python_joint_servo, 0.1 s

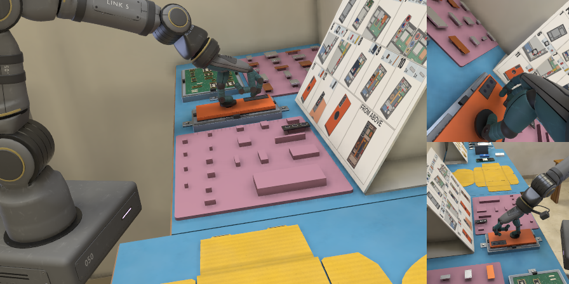R joints -14 0 28 114 -29 30 42, 413 274 35, 7 2 -100, 94 34 7, 22, tips 12 15 89, 13 65 91, 5 36 62. Torso joints 367. Base. Camera 667 -633 352, -32 86 -39, 95 28 -14
arm.servo_j([-0.246, -0.001, 0.484, 1.991, -0.505, 0.527, 0.738])
arm.gripper.move(0.022)
arm.move_thumb(0.012, 0.015, 0.089)
arm.move_index(0.013, 0.065, 0.091)
arm.move_middle(0.005, 0.036, 0.062)
torso.move(0.367)
base.move(0.000, 0.000, 0.000)

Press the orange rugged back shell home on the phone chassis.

arm.servo_j([-0.248, 0.009, 0.485, 2.023, -0.550, 0.496, 0.786])
arm.gripper.move(0.023)
arm.move_thumb(0.013, 0.014, 0.091)
arm.move_middle(0.005, 0.037, 0.062)
